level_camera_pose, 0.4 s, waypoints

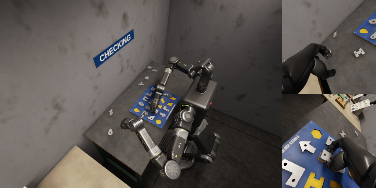R 100 1159 789, 0 100 0, -54 0 -84, 28, tips 14 26 124, 23 69 125, 6 69 125, -10 43 56, -22 42 51. L -114 984 522, 0 100 0, 73 0 -68, 44, tips 15 -17 124, 24 -76 125, 7 -76 125, -10 -40 66, -21 -39 59. Base. Camera 2050, -2 76 65, 100 3 0
R525790447500600500446500416028t500500500i500500500m500500500r500500500l500500500 L471746381500600500573500432044t500500500i500500500m500500500r500500500l500500500 B500500500

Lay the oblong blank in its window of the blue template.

R525791448501600499447500415013t502530489i498484495m500484494 L471746381500600500573500432043t500501500
